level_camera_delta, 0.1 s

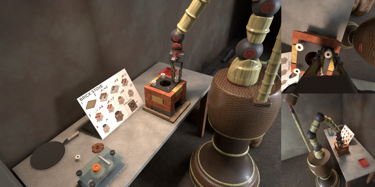R 178 706 1118, 0 100 0, 93 0 -37, 25. Base. Camera 949, -5 59 80, 100 9 0

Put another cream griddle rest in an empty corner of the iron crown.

R500508500500500500493 B500500500
